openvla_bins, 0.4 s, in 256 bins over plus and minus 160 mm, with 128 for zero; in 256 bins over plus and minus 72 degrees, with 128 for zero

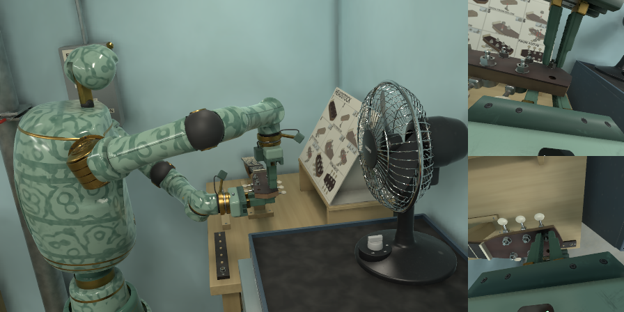R 112 79 1302, 9 94 33, 17 31 -94, 12. L 106 122 1318, 99 -12 4, 8 33 -94, 23. Base. Camera 735, -9 -94 -33

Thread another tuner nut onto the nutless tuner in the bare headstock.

128 128 128 135 214 158 0 128 128 128 128 128 128 0 128 128 128
